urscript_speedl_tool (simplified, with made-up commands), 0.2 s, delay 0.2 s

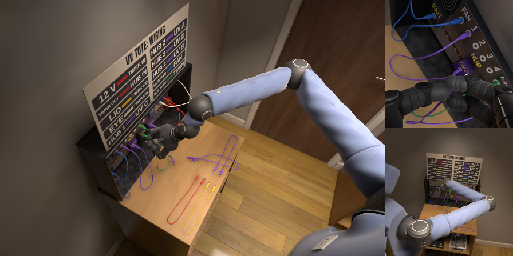R -115 932 608, -58 79 21, -33 -46 82, 0, tips 0 -10 158, 15 4 159, -15 7 160. Base. Camera 1132, 5 79 61, 100 -7 0

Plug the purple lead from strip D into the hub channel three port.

speedl(in_tool([0.031, 0.061, 0.165, -0.05, 0.02, 0.13]), a=5)
rq_move(255)
set_thumb([0.000, 0.000, 0.000])
set_index([0.000, 0.000, 0.000])
set_middle([0.000, 0.000, 0.000])
set_base([0.000, 0.000, 0.00])
